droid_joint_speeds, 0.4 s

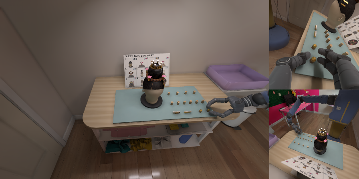R joints 93 70 -114 89 -43 55 94, 712 -426 47, -4 85 -53, 88 28 38, 21, tips 0 -22 177, 15 21 178, -15 21 178. Torso joints 583. Base. Camera 138 8 657, 74 15 -66, 20 -98 -1

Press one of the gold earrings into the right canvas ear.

[-0.04, -0.01, 0.00, -0.02, 0.03, 0.00, -0.01, 0.87, 0.000, 0.000, 0.000, 0.000, 0.000, 0.000, 0.000, 0.000, 0.000, 0.000, 0.000, 0.000, 0.000]
